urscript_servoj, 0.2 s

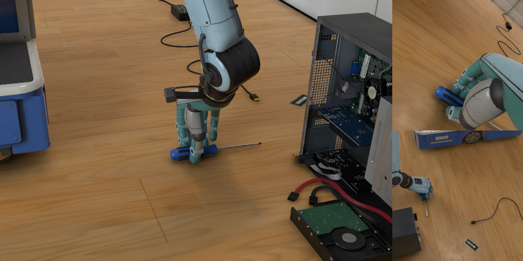R joints -66 99 24 35 46 50 -154, 384 544 18, 0 -1 -100, -100 -1 0, 21, tips 18 36 148, 25 75 149, 4 75 149, -15 72 145, -33 73 130. Camera 1283 236 573, -83 29 -47, 32 95 3
servoj([-1.1438, 1.7234, 0.4262, 0.6163, 0.7965, 0.8670, -2.6823])
rq_move(209)
set_thumb([0.018, 0.036, 0.148])
set_index([0.025, 0.075, 0.149])
set_middle([0.004, 0.075, 0.149])
set_ring([-0.015, 0.072, 0.145])
set_little([-0.033, 0.073, 0.130])

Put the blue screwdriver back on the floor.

servoj([-1.1438, 1.7151, 0.4307, 0.6222, 0.7973, 0.8659, -2.6838])
rq_move(242)
set_thumb([0.019, 0.062, 0.139])
set_index([0.024, 0.061, 0.144])
set_middle([0.005, 0.068, 0.147])
set_ring([-0.015, 0.070, 0.144])
